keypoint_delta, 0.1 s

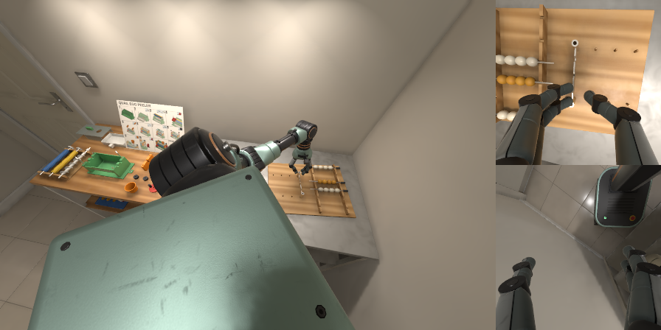R 270 685 -258, 2 99 -12, -47 12 88, 126, tips 0 -75 146, 12 74 147, -12 74 147. L 265 695 492, 9 97 -23, -99 10 4, 15, tips 0 17 145, 12 -15 147, -12 -15 147. Base. Head 66 52. Camera 1659, 0 79 61, 100 0 0

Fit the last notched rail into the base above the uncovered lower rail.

R499500500501500500501500500 L517520494498501502507500502t500500500i500500500m500500500 B500500500 E499500
